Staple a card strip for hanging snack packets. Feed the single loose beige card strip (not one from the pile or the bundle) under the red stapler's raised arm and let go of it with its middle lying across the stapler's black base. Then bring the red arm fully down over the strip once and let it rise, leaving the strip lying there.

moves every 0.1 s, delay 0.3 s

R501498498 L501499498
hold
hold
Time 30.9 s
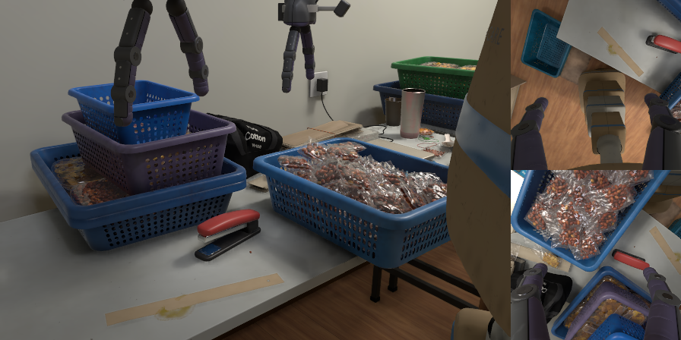C519 R521534475500600500463500407126t500426646i500574647e574452473 L478522375500600500537500593126t500575646i500426647e501444322

hold
R501499499
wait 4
R501498498t500501500i500499500
R501497497500498500500t500512500i500488500
R501497494500496500500e498495496
R503496490500493500500t500510499i500490499e500492494
R504495487500490500500t500507499i500490499
R505493483500486500500t500506500i500489500
R505492481500485500500t500505500i500488500
R504493482500486500500t500506500i500488498
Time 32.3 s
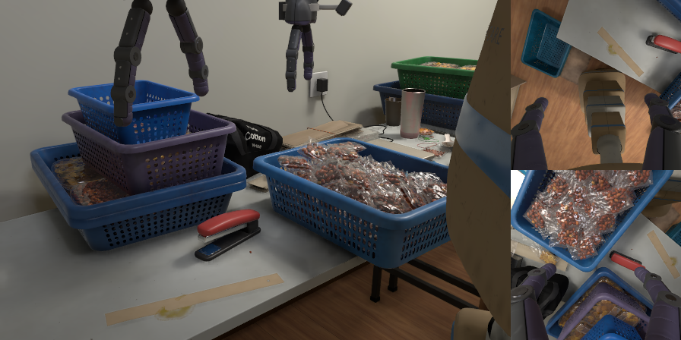C519 R521533473500600500470500405105t500439646i500560647e575450472 L478522375500600500537500593126t500575646i500426647e501444322

R504494485500487500500t500507500i500488494
R503495489500491500500t500508500i500487488
R502496492500495500500t500508499i500487486
R501498495500497500500t500508496i500491490
Rt500508492i500497495
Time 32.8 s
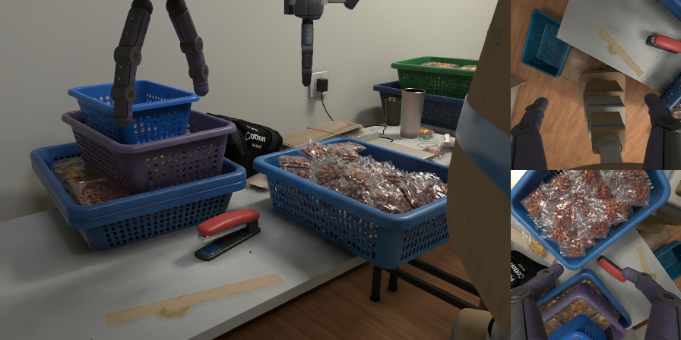C519 R523530465500600500494500400075t500449646i500541643e577447470 L478522375500600500537500593126t500575646i500426647e502444322

Rt500509490i500499499
R501498499t500512491i500499500
Rt500509499i500492498
Rt500496504i500499500
R501498498t500497499
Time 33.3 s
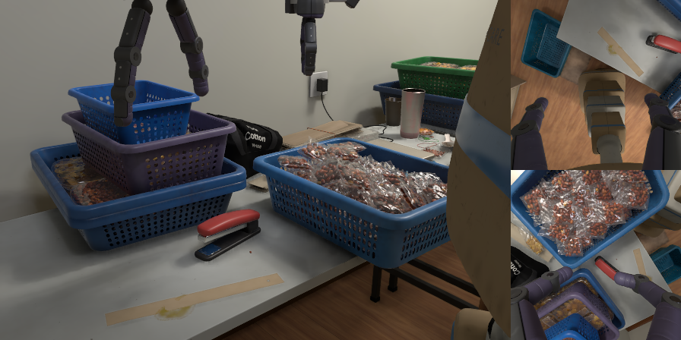C519 R523530464500600500497500400049t500464637i500530631e577446470 L478522375500600500537500593126t500575646i500426647e502444322

R502497497t500501493
Rt500505493
Rt500502498i500499500
Rt500504499i500491496
Rt500499500i500499499
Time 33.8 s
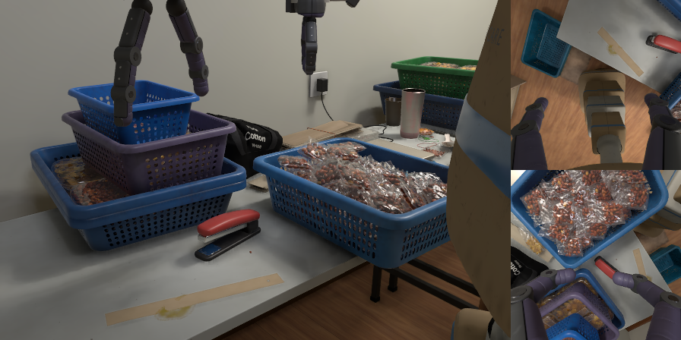C519 R523530464500600500497500400044t500467634i500528630e577446470 L478522375500600500537500593126t500575646i500426647e502444322

R501498499t500501499i500503501
R502497501500501500500
R504496506500504501500
R508494511500507503500
R512492517499509504500e519499505
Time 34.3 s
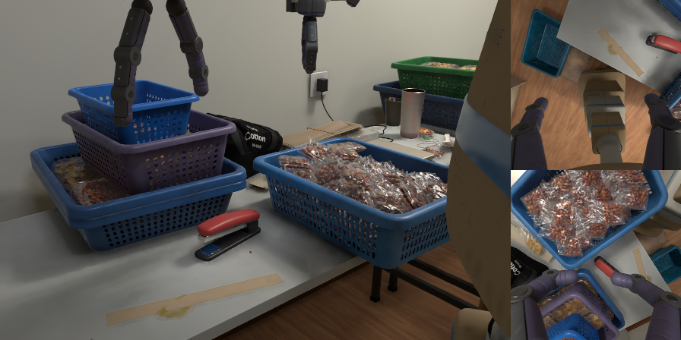C519 R524529464500600500497500400040t500470630i500527630e577446470 L478522375500600500537500593126t500575646i500426647e502444322

R516492521498511504500e525498505
R519492523497513505500e530501506
R522494524496515506500e536506508
R525496523494517507500e539510508
R526500519492517508500e541515509
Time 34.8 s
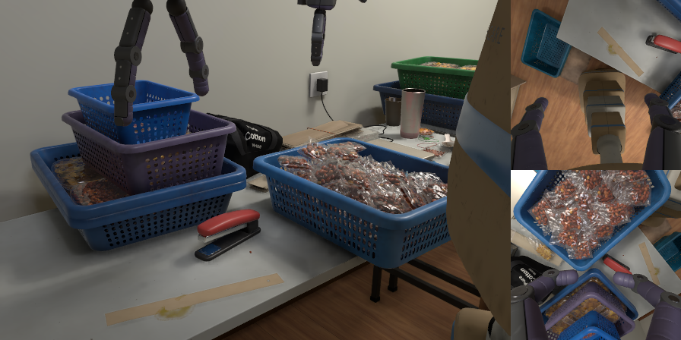C519 R529527472494600498482497402041t500471630i500528631e586446472 L478522375500600500537500593126t500575646i500426647e501444322

R524506514490517509500e542521510
R521512507487516509500e539528510
R516517499484514509500e536535510
R508520490482511510500e530543511
R499523480481508510500e522547511
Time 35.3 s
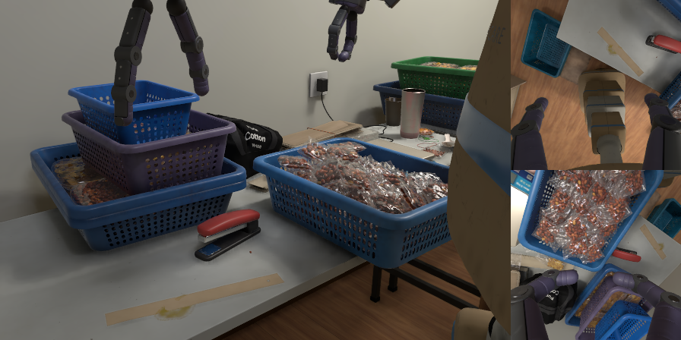C519 R540528482478597487456478413041t500471630i500528631e607453477 L478522375500600500537500593126t500575646i500426647e501444322

R489522471480504510500
R480519464481498511500e500550511
R472514457483494512500e490550511
R466510449484490512500
R463504443486487511500e469543511
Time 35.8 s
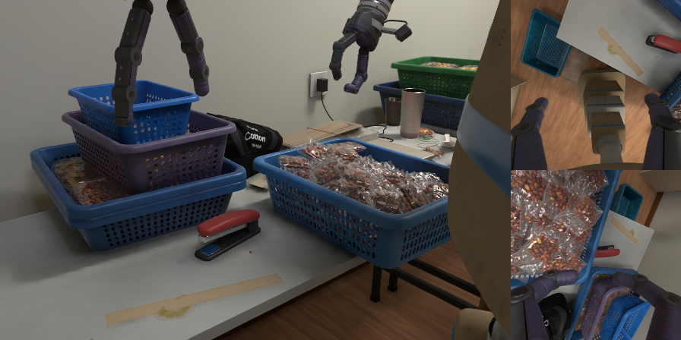C519 R539538474459582461452444433041t500471630i500528631e621475483 L478522375500600500537500593126t500575646i500426647e501444322

R465499441489485510500e462535509
R467492440492483509500e456525506
R472490438494481508500e452517504
R477489441497481507500e452508501
R483489446499482506500e455500499
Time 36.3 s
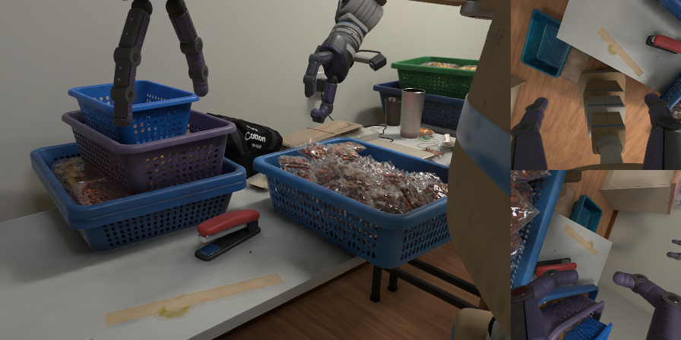C519 R522541446457561433478421442041t500471630i500528631e610497487 L478522375500600500537500593126t500575646i500426647e501444321

R488489452501483505500e457495497
R493491458503485504500e462490496
R497493465505487503500e466488495
R499496471505488502500e470486494
R500497478505490501500e476487493
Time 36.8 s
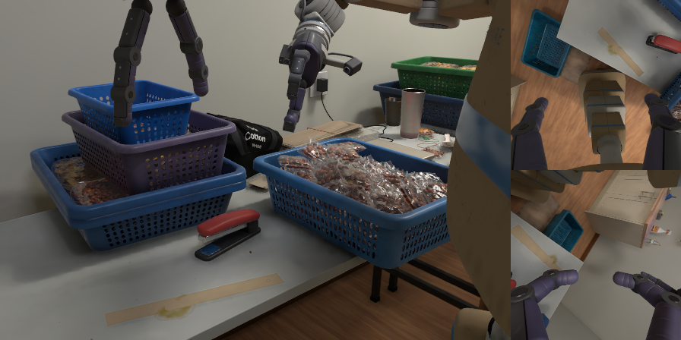C519 R512536419475555420505419442041t500471630i500528631e587500488 L478522375500600500537500593126t500575646i500426647e501444322

R501497484504493501500e482490495
R501498488503495501500e487492496
R501499492502497501500e491494498
hold
hold
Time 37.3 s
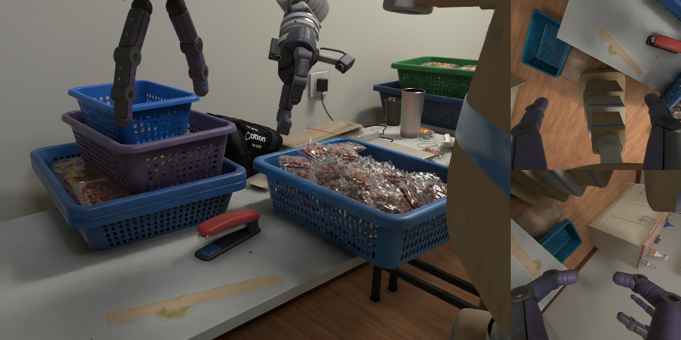C519 R512535407487561422518424438041t500471630i500528631e573494485 L478522375500600500537500593126t500575646i500426647e501444322

hold
R500500500502500500500
R499502500504500501500
R497506501508499501500
R496509502511498502500
R494513503515497502500
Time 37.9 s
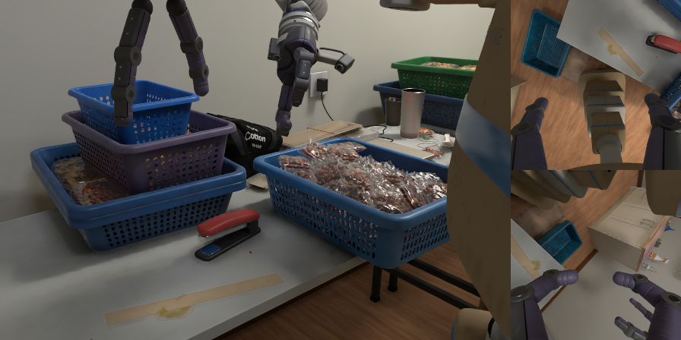C519 R512536406488562423520425437041t500471630i500528631e571492484 L478522375500600500537500593126t500575646i500426647e502444322

R493516504517497502500
R493517504518497503500
R493517504519497503500
R493517504519497503500
R493517504519497503500
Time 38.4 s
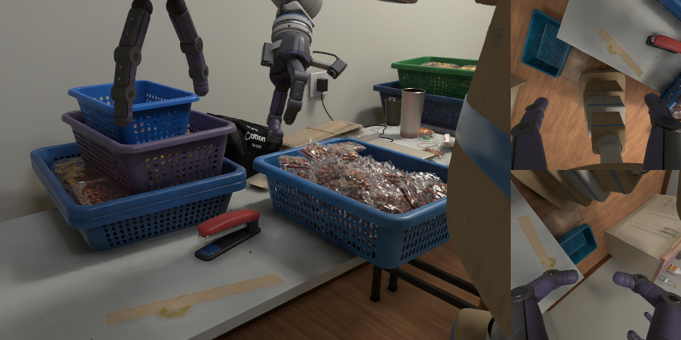C519 R509542408489576436524440424041t500471630i500528631e564488481 L478522375500600500537500593126t500575646i500426647e502444322

R493518504519496503500
R494518504519496503500
R494519503519497503500e475487476
R495520502519497503500e475483473
R495523502517497502500e476486472
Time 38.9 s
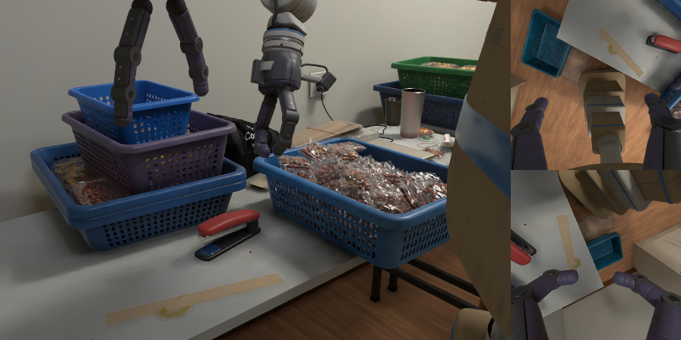C519 R505551411488591460531465411041t500471630i500529631e553484474 L478522375500600500537500593126t500575646i500426647e502444322

R495527503514498500500e478497475
R494537503510499497500e479511478
R495543502506500495500
R497548501503500494500
R498547501503500494500
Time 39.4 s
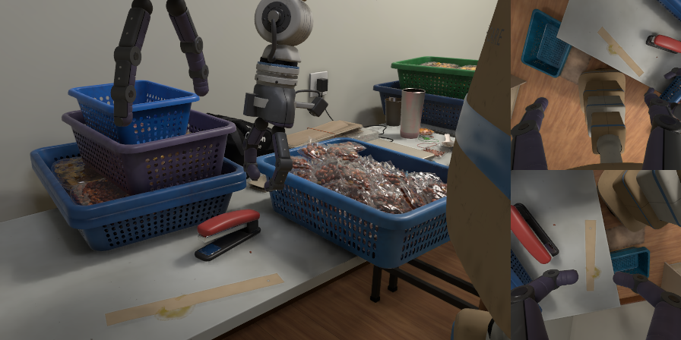C519 R502563414485598489538495407041t500471630i500529631e541478461 L478522375500600500537500593126t500575646i500426647e502444322

R499544500503500494500
R499537499502500496500
R500526499501500497500
R500515499501500498500
R501507499
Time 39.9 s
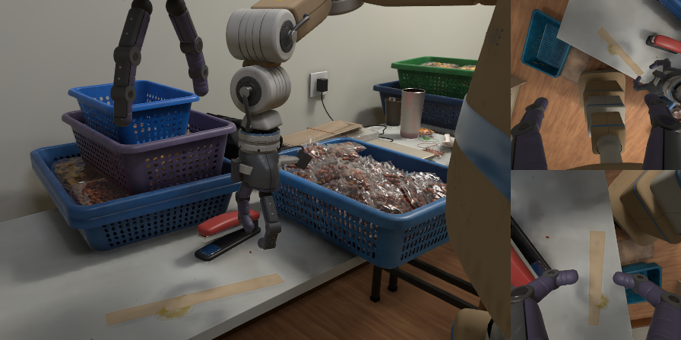C519 R500588415497600499538500407041t500471630i500529631e533492452 L478522375500600500537500593126t500575646i500426647e502444322

hold
hold
hold
R501502499t500502500i500498500
R501506499t500504499i500495499
